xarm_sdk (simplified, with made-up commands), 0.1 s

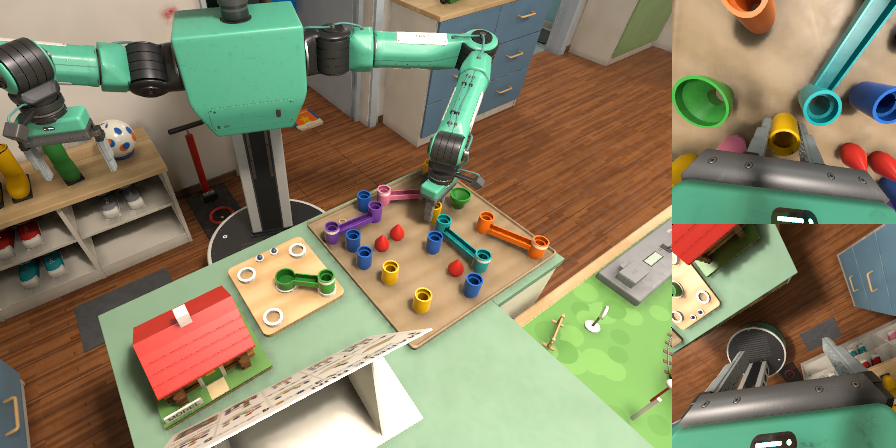R 451 -352 1071, 0 0 -100, 0 -100 0, 110. L 473 433 793, -1 0 -100, 58 -82 -1, 37. Base. Camera 1192 1 1561, -68 15 -71, 23 97 -1
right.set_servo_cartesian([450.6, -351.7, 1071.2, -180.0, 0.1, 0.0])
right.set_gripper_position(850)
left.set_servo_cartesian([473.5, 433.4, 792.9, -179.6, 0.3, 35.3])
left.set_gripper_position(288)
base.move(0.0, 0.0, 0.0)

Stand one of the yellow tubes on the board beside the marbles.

right.set_servo_cartesian([450.9, -351.3, 1071.3, -180.0, 0.1, 0.0])
left.set_servo_cartesian([473.5, 433.1, 796.4, -179.6, 0.2, 35.3])
left.set_gripper_position(206)
